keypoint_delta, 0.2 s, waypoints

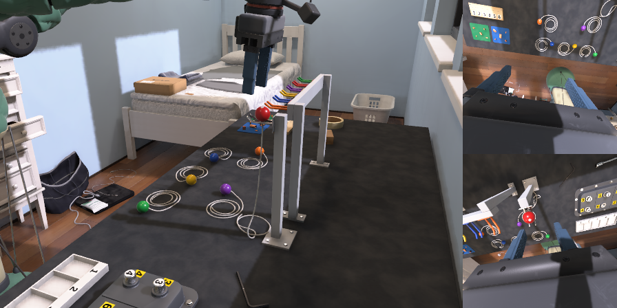R 42 146 692, -10 99 5, -41 0 -91, 56. L -43 -6 1199, 0 100 0, -48 0 -88, 110. Camera 488, 0 38 92, 100 1 0

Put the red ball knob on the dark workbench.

R519505515498500501499499501 L499499501501501499501501499
